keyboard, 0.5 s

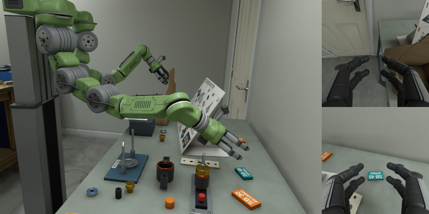R 264 325 726, 82 56 14, 16 0 -99, 52, tips 18 -34 147, 18 34 146, -18 35 147, -18 -34 146. L 51 227 1519, 68 72 -16, -23 0 -97, 27, tips 18 21 147, 18 -22 147, -18 -22 147, -18 21 146. Base. Camera 432, 1 26 97, 100 -3 0

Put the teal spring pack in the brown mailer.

R> d10 f13 s2
